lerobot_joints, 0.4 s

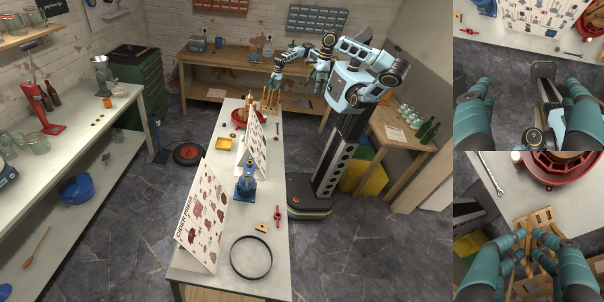R joints 110 73 -112 116 -86 86 -104, 416 -311 234, 0 0 -100, 82 -57 0, 6, tips 19 -10 131, 19 12 131, -19 11 131, -19 -12 131. L joints -4 140 35 97 -36 102 -58, 368 257 534, 0 0 -100, 0 -100 0, 112, tips 19 66 131, 19 -66 131, -19 -66 131, -19 66 131. Torso joints 812. Base. Camera 875 1337 1022, -5 -75 -66, -100 2 6
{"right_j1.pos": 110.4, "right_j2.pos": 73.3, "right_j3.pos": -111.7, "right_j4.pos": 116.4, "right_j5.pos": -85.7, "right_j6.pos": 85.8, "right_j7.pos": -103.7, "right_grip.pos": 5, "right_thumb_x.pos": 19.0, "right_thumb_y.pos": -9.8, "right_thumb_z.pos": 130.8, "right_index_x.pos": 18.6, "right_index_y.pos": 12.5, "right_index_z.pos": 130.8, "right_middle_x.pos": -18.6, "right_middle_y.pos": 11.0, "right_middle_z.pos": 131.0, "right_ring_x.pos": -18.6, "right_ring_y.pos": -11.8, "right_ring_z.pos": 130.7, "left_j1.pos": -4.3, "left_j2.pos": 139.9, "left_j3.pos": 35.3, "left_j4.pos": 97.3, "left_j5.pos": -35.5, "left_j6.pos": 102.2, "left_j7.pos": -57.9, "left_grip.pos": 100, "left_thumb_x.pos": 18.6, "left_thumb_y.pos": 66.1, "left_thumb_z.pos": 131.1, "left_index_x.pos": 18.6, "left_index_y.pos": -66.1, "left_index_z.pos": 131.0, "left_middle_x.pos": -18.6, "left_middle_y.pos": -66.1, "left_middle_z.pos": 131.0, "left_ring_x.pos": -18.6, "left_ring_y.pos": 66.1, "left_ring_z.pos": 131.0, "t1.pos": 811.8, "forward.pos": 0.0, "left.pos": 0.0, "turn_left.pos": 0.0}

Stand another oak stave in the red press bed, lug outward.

{"right_j1.pos": 115.0, "right_j2.pos": 59.6, "right_j3.pos": -109.2, "right_j4.pos": 108.6, "right_j5.pos": -77.1, "right_j6.pos": 88.2, "right_j7.pos": -43.9, "right_grip.pos": 0, "right_thumb_x.pos": 18.9, "right_thumb_y.pos": -1.6, "right_thumb_z.pos": 127.5, "right_index_x.pos": 18.6, "right_index_y.pos": -0.7, "right_index_z.pos": 125.4, "right_middle_x.pos": -18.6, "right_middle_y.pos": -2.7, "right_middle_z.pos": 125.5, "right_ring_x.pos": -18.6, "right_ring_y.pos": 0.3, "right_ring_z.pos": 125.5, "left_j1.pos": -4.2, "left_j2.pos": 139.8, "left_j3.pos": 35.3, "left_j4.pos": 97.3, "left_j5.pos": -35.5, "left_j6.pos": 102.2, "left_j7.pos": -57.9, "left_grip.pos": 100, "left_thumb_x.pos": 18.6, "left_thumb_y.pos": 66.1, "left_thumb_z.pos": 131.0, "left_index_x.pos": 18.6, "left_index_y.pos": -66.2, "left_index_z.pos": 131.0, "left_middle_x.pos": -18.6, "left_middle_y.pos": -66.2, "left_middle_z.pos": 131.0, "left_ring_x.pos": -18.6, "left_ring_y.pos": 66.2, "left_ring_z.pos": 131.0, "t1.pos": 811.6, "forward.pos": -0.1, "left.pos": 0.0, "turn_left.pos": 0.0}
